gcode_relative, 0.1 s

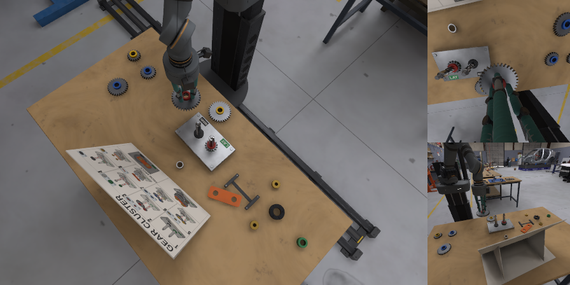R 473 288 179, -1 -1 -100, 59 -80 0, 32. Base. Camera 721 664 953, -24 -22 -94, -74 68 3

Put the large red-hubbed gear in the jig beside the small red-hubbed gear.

G91 G1 X5.3 Y20.6 Z1.3 A-0.1 B0.1 C-1.3 S24.3
